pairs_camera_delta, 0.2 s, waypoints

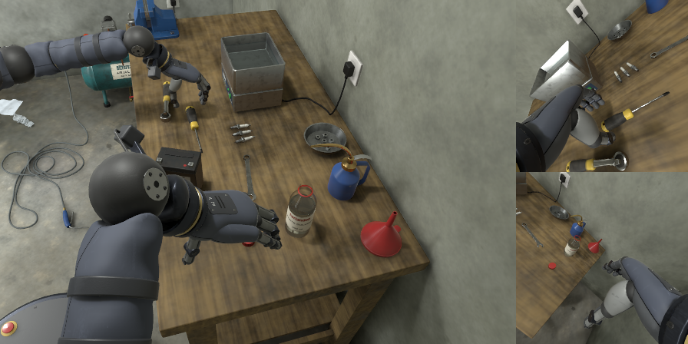R -44 101 561, -4 65 76, 90 -31 32, 96, tips 15 -12 123, 21 106 124, 4 106 125, -13 107 122, -28 104 102. L -195 -202 1110, -5 65 76, -95 20 -23, 60, tips 15 -9 124, 21 -84 126, 4 -84 125, -12 -85 122, -27 -87 109. Camera 791, 4 -65 -76

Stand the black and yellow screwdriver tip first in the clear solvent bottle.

R: position x=+0 y=+0 z=+0 | L: position x=+0 y=+5 z=+6 grip=-9 thumb thumb_x=+0 thumb_y=-5 thumb_z=+0 index index_x=+0 index_y=+4 index_z=+0 middle middle_x=+0 middle_y=+5 middle_z=+0 ring ring_x=+0 ring_y=+5 ring_z=+0 little little_x=+0 little_y=+5 little_z=+0
